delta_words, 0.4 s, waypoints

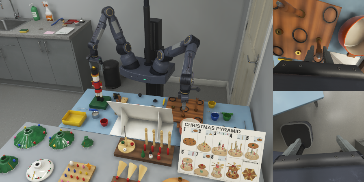R -424 1011 1822, 0 100 0, -89 0 45, 110. L 270 1035 1254, 0 100 0, -13 0 -99, 26. Base. Camera 1902, -4 58 82, 100 6 0

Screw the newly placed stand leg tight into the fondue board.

R right 0 tipaway 0 L right 0 ccw 53
